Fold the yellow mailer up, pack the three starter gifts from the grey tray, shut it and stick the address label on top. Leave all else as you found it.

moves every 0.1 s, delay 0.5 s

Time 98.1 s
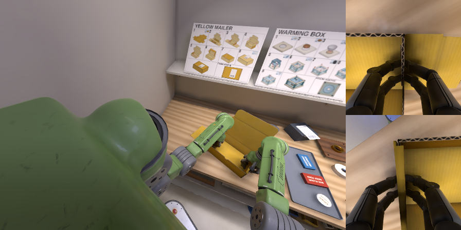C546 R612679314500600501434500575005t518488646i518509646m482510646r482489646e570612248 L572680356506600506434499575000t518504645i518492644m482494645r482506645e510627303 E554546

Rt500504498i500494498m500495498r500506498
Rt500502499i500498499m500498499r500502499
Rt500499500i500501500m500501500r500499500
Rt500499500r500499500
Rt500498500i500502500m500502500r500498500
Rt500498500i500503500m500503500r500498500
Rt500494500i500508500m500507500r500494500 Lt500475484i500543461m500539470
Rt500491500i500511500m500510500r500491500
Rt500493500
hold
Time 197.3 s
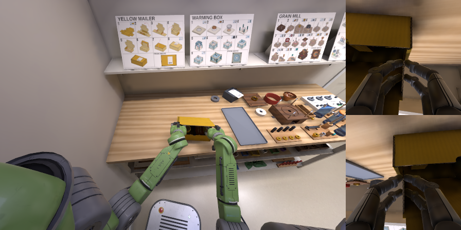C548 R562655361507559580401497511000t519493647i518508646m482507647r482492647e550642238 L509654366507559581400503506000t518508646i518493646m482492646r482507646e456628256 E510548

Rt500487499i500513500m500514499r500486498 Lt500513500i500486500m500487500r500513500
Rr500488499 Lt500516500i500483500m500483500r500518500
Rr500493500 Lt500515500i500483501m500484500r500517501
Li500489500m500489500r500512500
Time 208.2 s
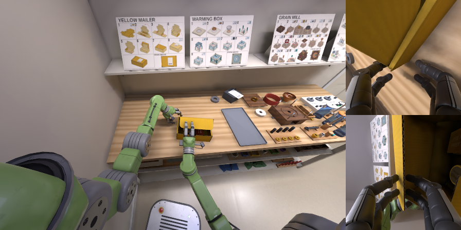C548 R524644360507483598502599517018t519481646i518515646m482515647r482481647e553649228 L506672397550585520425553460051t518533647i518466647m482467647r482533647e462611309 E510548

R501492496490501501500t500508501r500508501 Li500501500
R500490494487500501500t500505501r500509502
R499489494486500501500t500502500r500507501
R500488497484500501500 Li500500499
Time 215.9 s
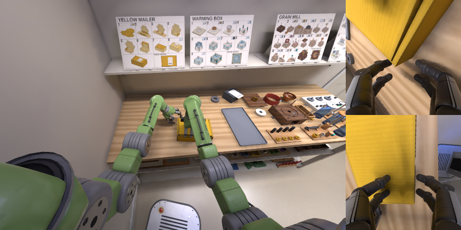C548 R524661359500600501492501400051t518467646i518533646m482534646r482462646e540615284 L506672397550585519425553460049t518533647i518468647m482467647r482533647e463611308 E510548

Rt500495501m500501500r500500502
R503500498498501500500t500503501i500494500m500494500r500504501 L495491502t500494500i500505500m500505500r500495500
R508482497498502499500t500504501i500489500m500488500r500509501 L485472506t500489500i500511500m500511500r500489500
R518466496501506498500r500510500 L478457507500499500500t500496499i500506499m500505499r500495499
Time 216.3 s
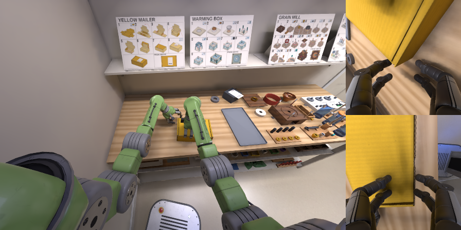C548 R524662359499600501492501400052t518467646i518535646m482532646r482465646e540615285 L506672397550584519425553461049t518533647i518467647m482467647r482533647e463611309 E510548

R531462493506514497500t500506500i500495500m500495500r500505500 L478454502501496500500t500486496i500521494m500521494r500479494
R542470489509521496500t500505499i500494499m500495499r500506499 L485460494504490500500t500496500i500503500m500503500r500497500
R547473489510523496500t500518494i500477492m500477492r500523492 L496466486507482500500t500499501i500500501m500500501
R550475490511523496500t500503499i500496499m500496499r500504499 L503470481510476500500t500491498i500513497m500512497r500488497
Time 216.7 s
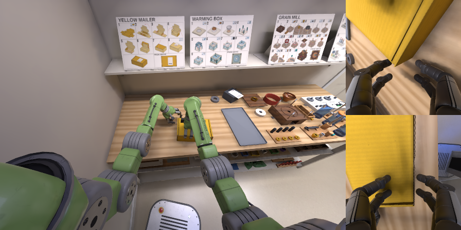C548 R525661358500600501491501400052t518467647i518534647m482534647r482466647e540614283 L505669398550585519425553460045t518530647i518469647m482469647r482531647e461609309 E510548

R551476491512523497500t500497502i500504502m500504502r500496502 L506472480511474498500t500501500i500498501m500499501r500501501
R550477491512523498500t500492503m500512504 L507474480512475496500i500497501
R549477491513523499500 L506475480513476495500t500506502
R549477491513522499500 L506474480514476493500m500496501
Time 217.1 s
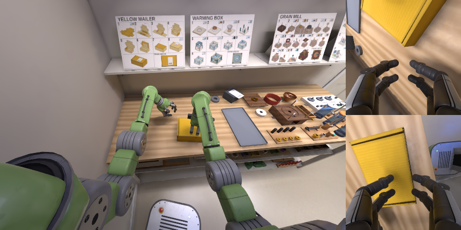C548 R537649356504600508473509404037t518473647i518526647m482526646r482473646e544612277 L497653398548584525428554456019t518519645i518484644m482484644r482517644e459606305 E510548

R548477491514522500500i500501500r500499500 L506474480515478491500
R548477491514522501500 L506474480515479489500
R549477490514521501500 L506474480516480488500
R539481492512516501500 L505479484514484490500
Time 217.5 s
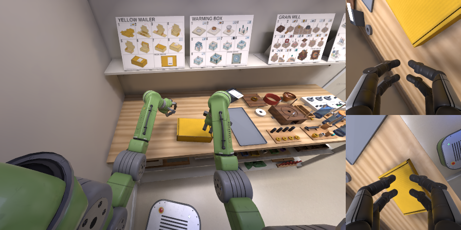C548 R558639353513597523444526422031t518476647i518522646m482522646r482477646e550614271 L498641392536577553448564443020t518519646i518483646m482483646r482517645e460613286 E510548

R520490496507509500500 L503489491508491495500
hold
R499500500
hold
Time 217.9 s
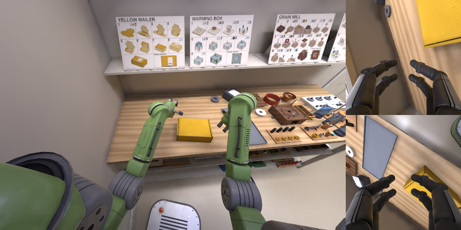C548 R579629350521591536422538451034t518475647i518525647m482525647r482475647e555615265 L500630385523560577476580445026t518521647i518479646m482480646r482520646e459618268 E510548

hold
hold
R499499498
R498499498
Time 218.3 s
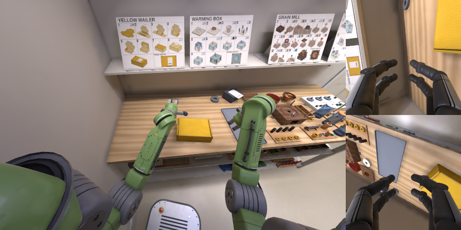C548 R590624349526587542415542468034t518475647i518525647m482525647r482475647e557616263 L501624381515547587492588453026t518521647i518479646m482479646r482520646e458620262 E510548

Re502504505
hold
R500499500
hold
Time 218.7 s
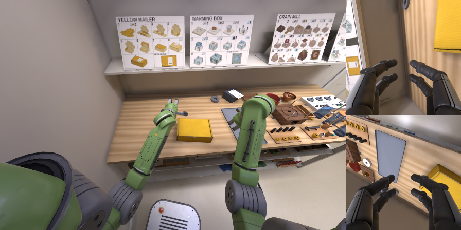C548 R590624349527587542415542468034t518475647i518525647m482525647r482475647e557616262 L501624381515547587492588453026t518521647i518479646m482479646r482520646e458620262 E510548

B501497500
B504492499
B507485498
B510479496
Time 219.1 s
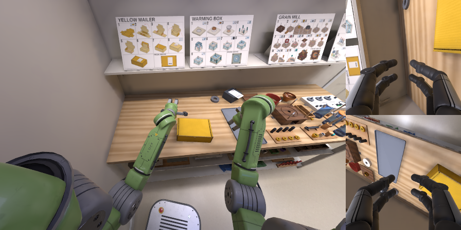C548 R589624349527587542415542468034t518475647i518525647m482525647r482475647e557617263 L501624381515547587492588453026t518521647i518479646m482479646r482520646e458620262 E510548

R504502500500500501500 B513472495
R504501499 B516467494
B518461494
B521456493
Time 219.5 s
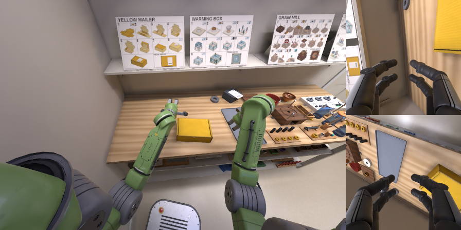C548 R590624349527586542415542468034t518475647i518525647m482525647r482475647e560617264 L502624381516547587492588454026t518521647i518479646m482479646r482520646e461620263 E510548

B523451492
B525447491
B526443491
B528440491
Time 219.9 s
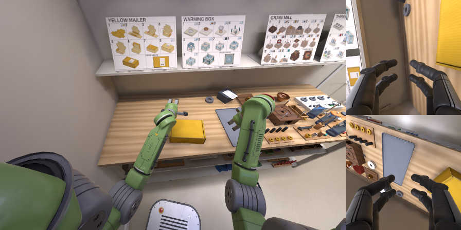C548 R590624349527587542415542468034t518475647i518525647m482525647r482475647e558617263 L501624381516547587492588453026t518521647i518479646m482479646r482520646e459620262 E510548

B529438490
B530436489
B530434489
B531432490
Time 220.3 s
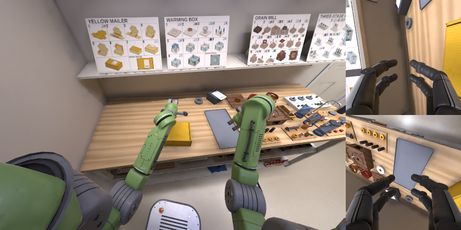C548 R590624349527587542415542468034t518475647i518525647m482525647r482475647e558617263 L501624381516547587492588453026t518521647i518479646m482479646r482520646e459620262 E510548

B531433490
B530434489
B530435489
B529437490
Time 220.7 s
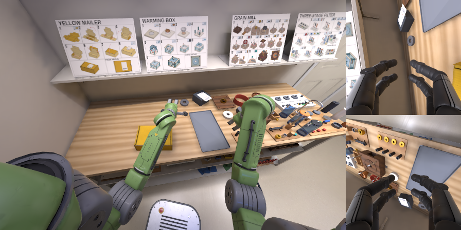C548 R589624349526587542415542468034t518475647i518525647m482525647r482475647e557617263 L501624381515547587492588453026t518521647i518479646m482479646r482520646e458620262 E510548

B528439490
B527442490
B526446491
B523450492
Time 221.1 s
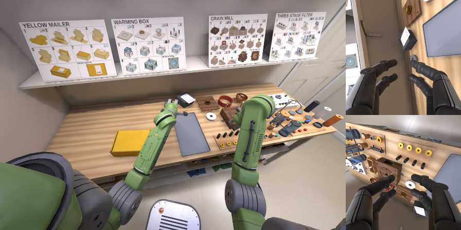C548 R589624348526587542415542468034t518475647i518525647m482525647r482475647e557617263 L501624381515547587492588453026t518521647i518479646m482479646r482520646e458620262 E510548

B521455493
B519460494
B516466495
B513471495
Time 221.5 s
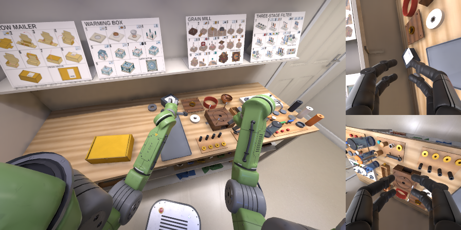C548 R589624348526587542415541468034t518475647i518525647m482525647r482475647e557617263 L501624381515547587491588453026t518521647i518479646m482479646r482520646e457620262 E510548

B511477496
B508483497
B504490499
hold
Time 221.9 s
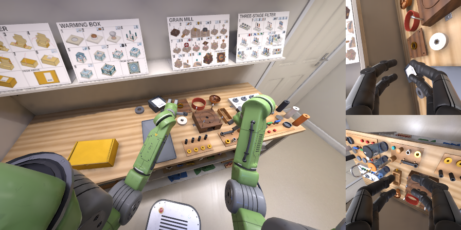C548 R589624348526587542415541468034t518475647i518525647m482525647r482475647e556617263 L500624381515547587491588453026t518521647i518479646m482479646r482520646e457620261 E510548

hold
hold
hold
hold
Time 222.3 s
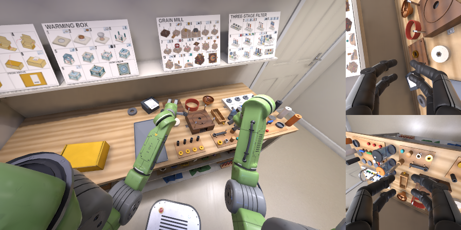C548 R589624348526587542415541468034t518475647i518525647m482525647r482475647e556617263 L500624381515547587491588453026t518521647i518479646m482479646r482520646e457620261 E510548

hold
hold
hold
hold
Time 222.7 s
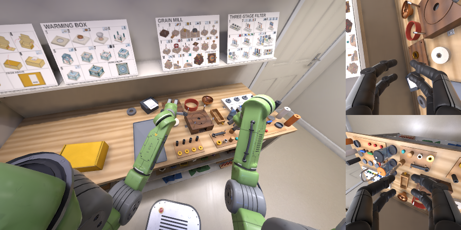C548 R589624348526587542415542468034t518475647i518525647m482525647r482475647e558617263 L501624381515547587492588453026t518521647i518479646m482479646r482520646e458620262 E510548

hold
L492499511500493500500
L485500523500485500500
L483501527500482500500
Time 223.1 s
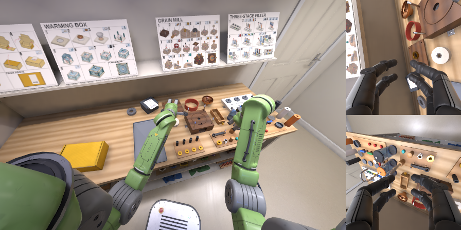C548 R589624349526587542415542468034t518475647i518525647m482525647r482475647e557617263 L501624381515547587492588453026t518521647i518479646m482479646r482520646e458620262 E510548

L483502526500482500500
L482504523501482500500
L482506520501482500500
L482510517501482500500
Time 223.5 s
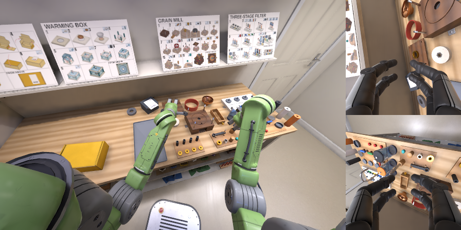C548 R589624349526587542415542468034t518475647i518525647m482525647r482475647e558617263 L500624383512547587493588453026t518521647i518479646m482479646r482520646e459620264 E510548

L483513515500482500500
L485518514500482501500
L486523513501482501500
L487531510501482500500
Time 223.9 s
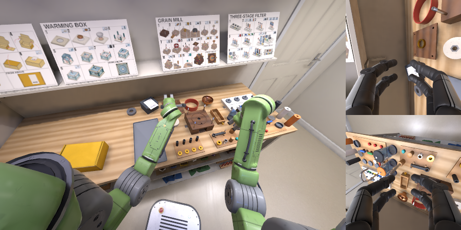C548 R589624348526587542415542468034t518475647i518525647m482525647r482475647e557617263 L492625394489548587506588453026t518521647i518479646m482479646r482520646e464619273 E510548

L487536508500482500500
L487539507500483500500
L487541508500485500500
L486538510500491500500
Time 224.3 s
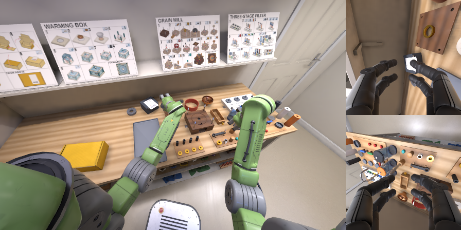C548 R589624348526587542415542468034t518475647i518525647m482525647r482475647e557617263 L484631401467547582517588456026t518521647i518479646m482479646r482520646e469618283 E510548

L486531512
L490519508
L495507503
L498501500
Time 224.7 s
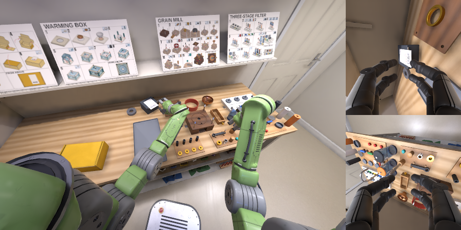C548 R589624348526587542415542468034t518475647i518525647m482525647r482475647e557617263 L478646405447547570528588462026t518521647i518479646m482479646r482520646e475617293 E510548

L499500499
hold
hold
hold
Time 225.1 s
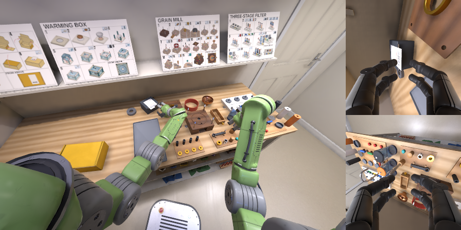C548 R589624348526587542415542468034t518475647i518525647m482525647r482475647e557617262 L473660410441547566531588465026t518521647i518479646m482479646r482520646e476617300 E510548

hold
hold
L500499499
hold
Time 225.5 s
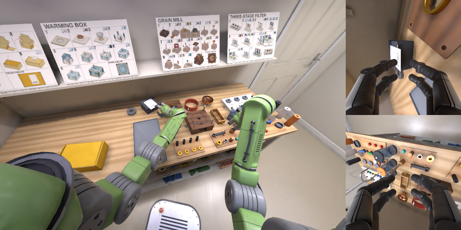C548 R589624348526587542415542468034t518475647i518525647m482525647r482475647e557617262 L472660410441547566531588465026t518521647i518479646m482479646r482520646e476618300 E510548

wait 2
L492507507t500498499i500502499m500502499r500498499
L485514514t500492498i500511497m500511497r500489497
L482511517t500498499i500503499m500502499r500498499
L483505517t500492498i500511497m500511497r500489497
L484502516t500502501i500496502m500496502r500504502
L486501514
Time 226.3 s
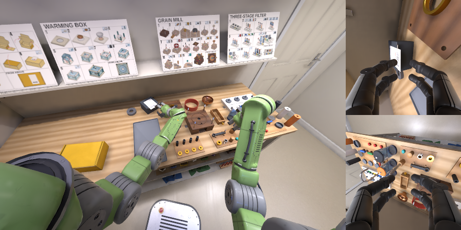C548 R589624348526587542415542468034t518475647i518525647m482525647r482475647e557617262 L473660410441547566531588465026t518521647i518479646m482479646r482520646e476617300 E510548

L491499508
hold
L499499498
hold
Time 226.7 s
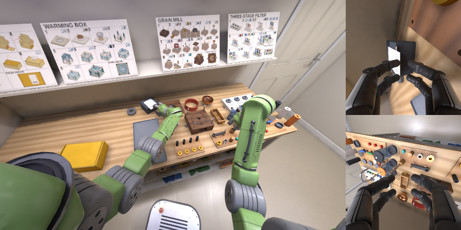C548 R589624348526587542415542468034t518475647i518525647m482525647r482475647e557617262 L466665417441547566531588465015t518516645i518486645m482485645r482514645e475616306 E510548

Lt500498500i500503500m500503500r500497500
Lt500496500i500505500m500505500r500495500
Li500505500m500505500
Lt500496500i500505500m500505500r500495500
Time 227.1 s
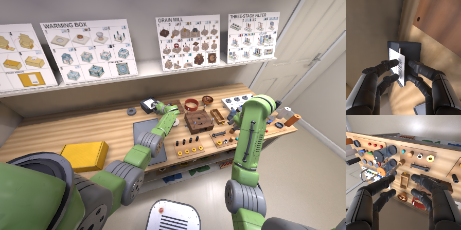C548 R589624348526587542415542468034t518475647i518525647m482525647r482475647e557617262 L463665422441547566531588465020t518518646i518482647m482482647r482518647e474614310 E510548

Lt500496500i500505500m500505500r500495500
Lt500496500i500505500m500505500r500495500
Lt500496501i500506500m500505500r500495500
Lt500496501i500501500m500501500r500495500
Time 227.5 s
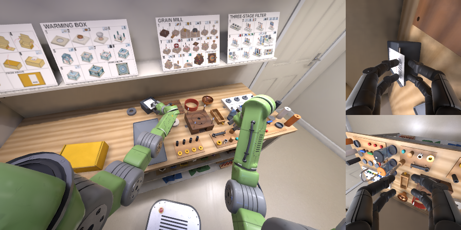C548 R589624348526587542415542468034t518475647i518525647m482525647r482475647e557617262 L463665422441547566531588465016t518516646i518484647m482484647r482516647e474614310 E510548

Lt500495500i500500499r500495500
Lt500499499i500504498m500504498r500498499
Lt500498498i500509497m500508497r500495497
hold
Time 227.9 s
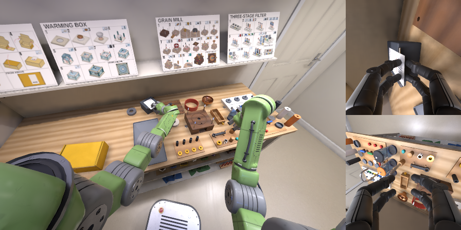C548 R589624348526587542415542468034t518475647i518525647m482525647r482475647e557617262 L463665422441547566531588465006t518511646i518489647m482489647r482510647e474614310 E510548

Lr500496498
hold
hold
L503498495i500506498
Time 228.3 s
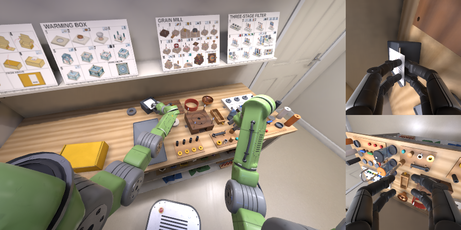C548 R589624348526587542415542468034t518475647i518525647m482525647r482475647e557617262 L463665422441547566531588465001t518507646i518489647m482490647r482506647e474614310 E510548

L506496491
L510493487m500505498
L514489483
L514482483
L512480484
L512475486500500500500
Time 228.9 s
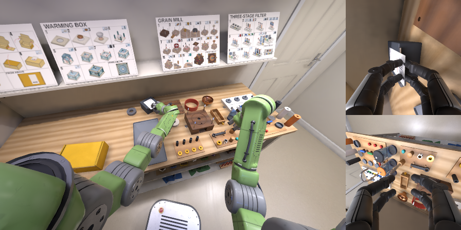C548 R589624348526587542415542468034t518475647i518525647m482525647r482475647e557617262 L463665421441546566531589465000t518507646i518492647m482492647r482506647e474614310 E510548

L511469487500501500500
L510464487500504500500
Re500501501 L509461488500508500500e494496481
L509461488500513500500
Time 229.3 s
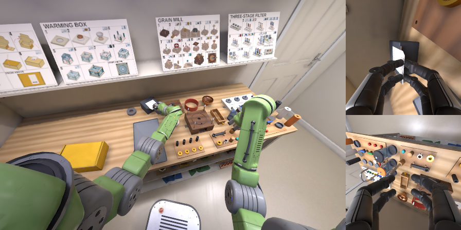C548 R589624348526587542415542468034t518475647i518525647m482525647r482475647e557617262 L467660416442547566531588465000t518507646i518494646m482493646r482506646e475616304 E510548

L510463488500517500500
L511470487500518500500
L512474486501518500500
L513480484500518500500
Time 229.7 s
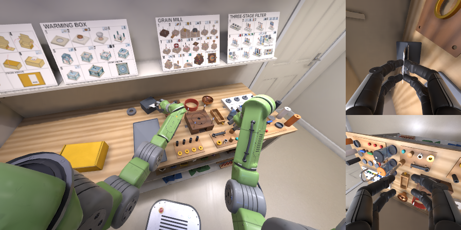C548 R589624348526587542415542468034t518475647i518525647m482525647r482475647e557617262 L473648410444547568530588464000t518507646i518494646m482493646r482506646e475616297 E510548

L514484482500518500500
L515487479500518500500
L515491476501518500500
L516494473500518500500
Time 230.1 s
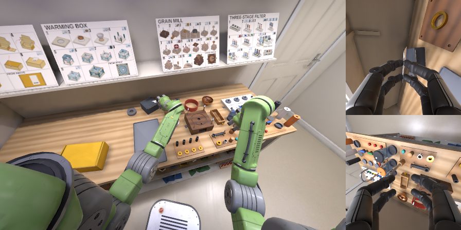C548 R589625348526587542415542468034t518475647i518525647m482525647r482475647e557618263 L478634406461547579521588458000t518507646i518494646m482493646r482506646e470617287 E510548

L516496472500518500500
L516498471500518500500
L515500472500516500500e489508477
L510501481500511499500
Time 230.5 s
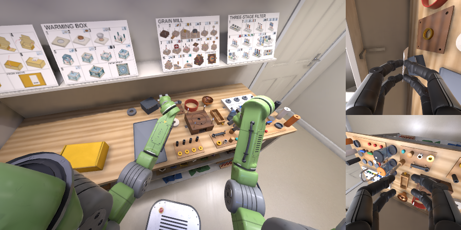C548 R589625348526587542415542468034t518475647i518525647m482525647r482475647e557618263 L485627398483547587509588454000t518507646i518494646m482493646r482506646e464619276 E510548

L505501492
L501500498500502500500
hold
hold
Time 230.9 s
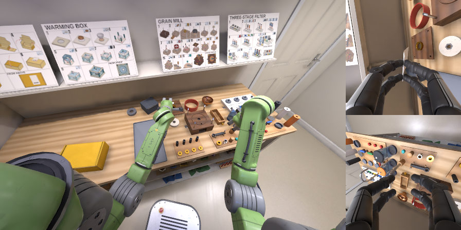C548 R589625348526587542415542468034t518475647i518525647m482525647r482475647e557618263 L493625387506547588496588453000t518507646i518494646m482493646r482506646e459620265 E510548

hold
hold
B497505507
B491515520
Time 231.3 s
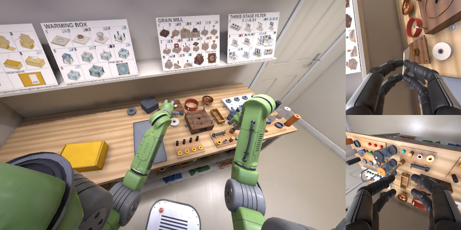C548 R589624349526587542415542468034t518475647i518525647m482525647r482475647e558617264 L496624382515547587492589454000t518507646i518494646m482493646r482506646e457621261 E510548

B484526534
L492498497500500499500 B478535546
B472542557
B468549566
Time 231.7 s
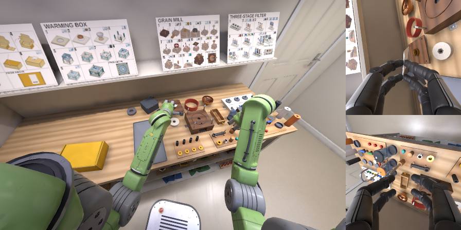C548 R589624349526587542415542468034t518475647i518525647m482525647r482475647e558617263 L496624382516547587491588454000t518507646i518494646m482493646r482506646e457621261 E510548

B465553572
Lt500497499i500503499m500503499r500495498 B463554575
B463553575
L502499498 B465552572
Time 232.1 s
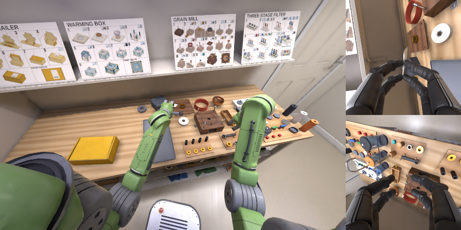C548 R588624348526587542415541468034t518475647i518525647m482525647r482475647e554617262 L494624381515547587491588454000t518507646i518494646m482493646r482506646e454621259 E510548

B469548566
B473542557
B478534546
B484525534
